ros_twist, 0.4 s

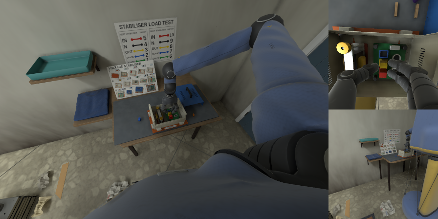R 614 -221 877, 0 -3 -100, -3 -100 3, 23, tips 0 -23 177, 15 22 178, -15 23 178. Base. Head -17 53. Camera 129 -29 1587, 58 -17 -80, -29 -96 0

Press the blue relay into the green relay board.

twist: {linear: {x: -0.002, y: 0.001, z: 0.037}, angular: {x: 0.00, y: 0.00, z: 0.00}}
gripper: {position: 0.028}
thumb: {thumb_x: 0.000, thumb_y: 0.000, thumb_z: 0.000}
index: {index_x: 0.000, index_y: 0.000, index_z: 0.000}
middle: {middle_x: 0.000, middle_y: 0.000, middle_z: 0.000}
cmd_vel: {linear: {x: 0.000, y: 0.000}, angular: {z: 0.000}}
head: {pan: 0.00, tilt: 0.00}
